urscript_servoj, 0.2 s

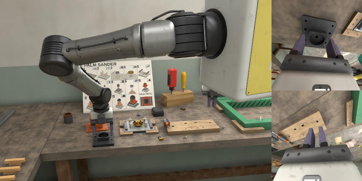R joints 75 37 -109 118 66 -72 116, 389 -128 119, 0 0 -100, -48 -88 0, 15. L joints 77 62 -119 98 75 -51 32, 435 402 49, 1 0 -100, -21 -98 0, 65. Torso joints 486. Base. Camera -525 550 564, 90 -29 -32, -31 -95 -2
servoj([1.3151, 0.6371, -1.8964, 2.0547, 1.1521, -1.2566, 2.0161]) # right
rq_move(214) # right
servoj([1.3414, 1.0745, -2.0819, 1.7135, 1.3065, -0.8871, 0.5527]) # left
rq_move(78) # left
set_torso([0.486])
set_base([0.000, 0.000, 0.0000])

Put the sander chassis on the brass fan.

servoj([1.3152, 1.0578, -2.0812, 1.6868, 1.3004, -0.8646, 0.5530]) # left
set_base([0.000, 0.000, 0.0001])
